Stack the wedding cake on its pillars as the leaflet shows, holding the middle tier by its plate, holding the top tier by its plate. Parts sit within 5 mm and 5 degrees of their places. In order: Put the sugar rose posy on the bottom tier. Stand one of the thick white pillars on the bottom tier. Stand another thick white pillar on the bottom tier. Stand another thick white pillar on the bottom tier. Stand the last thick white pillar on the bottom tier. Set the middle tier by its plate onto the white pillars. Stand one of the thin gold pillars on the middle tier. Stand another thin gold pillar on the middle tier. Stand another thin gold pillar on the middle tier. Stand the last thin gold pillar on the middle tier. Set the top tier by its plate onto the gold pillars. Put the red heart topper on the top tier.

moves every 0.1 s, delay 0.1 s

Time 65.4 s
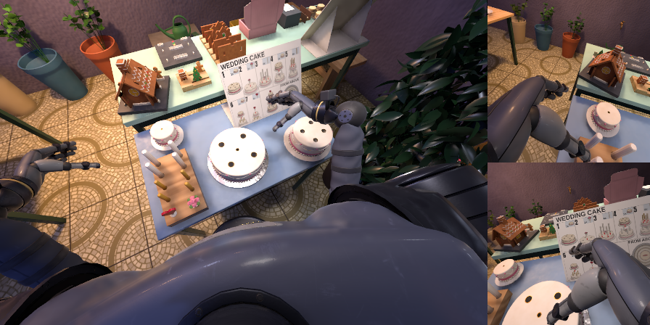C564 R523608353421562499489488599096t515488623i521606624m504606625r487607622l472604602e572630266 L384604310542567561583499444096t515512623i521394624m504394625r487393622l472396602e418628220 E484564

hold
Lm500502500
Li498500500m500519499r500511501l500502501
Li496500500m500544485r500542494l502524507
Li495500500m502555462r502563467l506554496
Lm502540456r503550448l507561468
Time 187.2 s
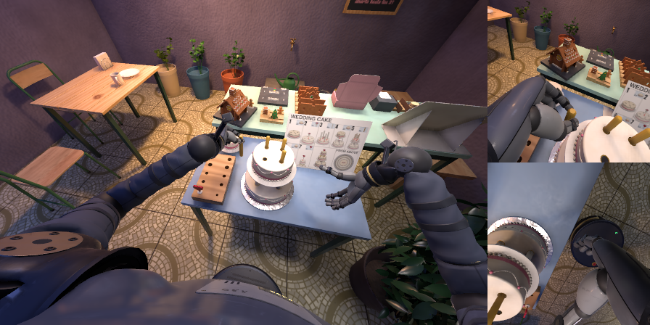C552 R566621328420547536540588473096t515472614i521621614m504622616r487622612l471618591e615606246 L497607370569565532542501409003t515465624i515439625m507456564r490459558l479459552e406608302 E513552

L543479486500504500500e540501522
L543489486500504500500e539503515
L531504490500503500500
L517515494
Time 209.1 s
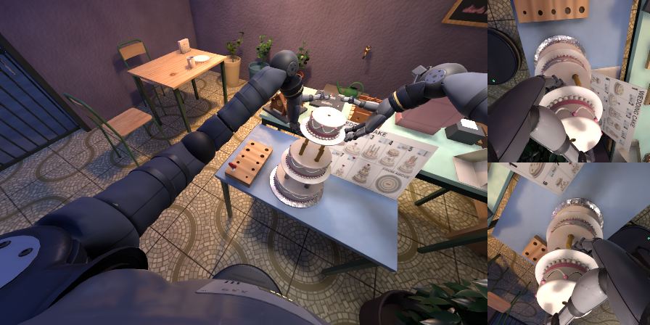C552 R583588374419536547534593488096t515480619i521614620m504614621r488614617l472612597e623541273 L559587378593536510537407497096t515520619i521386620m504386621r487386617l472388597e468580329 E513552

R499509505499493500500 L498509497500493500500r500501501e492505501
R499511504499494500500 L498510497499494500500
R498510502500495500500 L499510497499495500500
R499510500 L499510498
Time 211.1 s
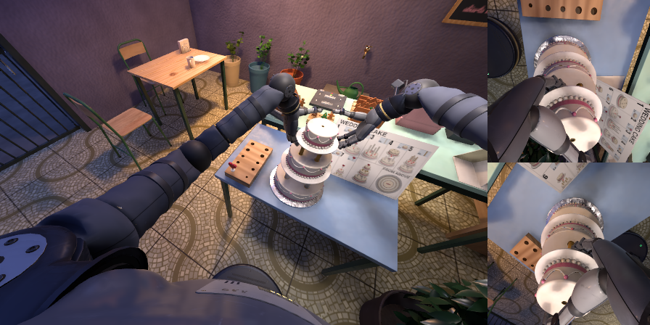C552 R583600376414537536535593488096t515480619i521614620m504614621r487615617l472612597e618548280 L559600378591537518537407504096t515520619i521386619m504386621r488385617l472388597e464586327 E513552

R499504499 L499505499
R499501499i499497501r500499500 Li500503501r500501501
Ri499498501 Li500502501r500499500
Rr500501500 Li500501501
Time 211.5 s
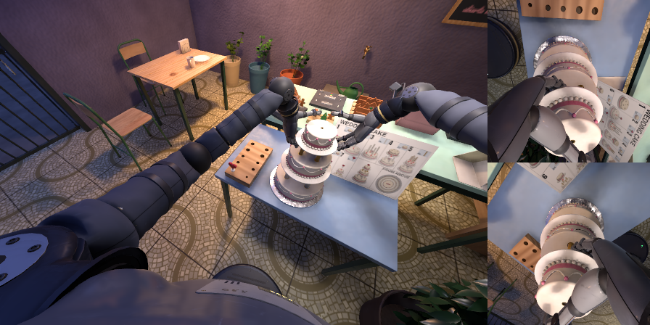C552 R583602376414537536535593488096t515480619i521612620m504614621r488613617l472612597e618549281 L559602378591537519537407504096t515520619i521388620m504386621r488386618l472388597e464588327 E513552

R503500499i499499501r500501500 L497500500
R512501498i499500500r500501500 L488500500
R520499497 L479499501i500500499
R524494497i501502499e502496497 L475494502i500498499
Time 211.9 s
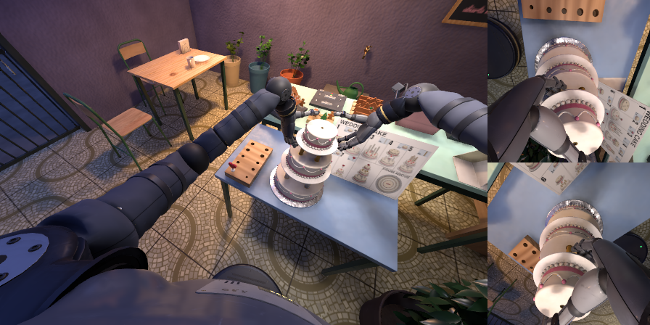C552 R586603375414537536535593488096t515480619i520612621m504614621r488614617l472612597e619550280 L555602378591537519537407504096t515520619i521389621m504386621r488386617l472388597e462588327 E513552

R525484497 L474485502i500497499
R527471496 L472471502
R527463496 L472463502e482485510
R523464497 L477465502
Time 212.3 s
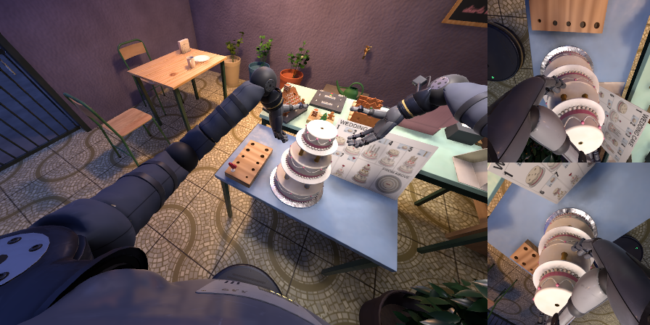C552 R598594374415537536535593488096t515480619i521613620m504614621r488614617l472612597e620548279 L544594379591537519537407504096t515520619i521386620m504386621r488386617l472388597e454588328 E513552

R516474498 L483474501
R508488499 L491487501
R503497500
hold
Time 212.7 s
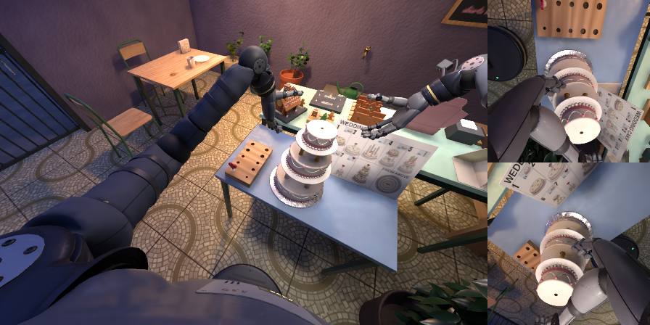C552 R604585373415537536535593488096t515480619i521613620m504614621r488614617l472612597e620544279 L538585380591537519537407504096t515520619i521386620m504386621r488386617l472388597e450584331 E513552

hold
hold
Lt500499501i499502501m500511502r499503501
Lt500496502i497504502m500542495r499526502l501513507
Lt500494504i495505503m501561475r501563485l503545508
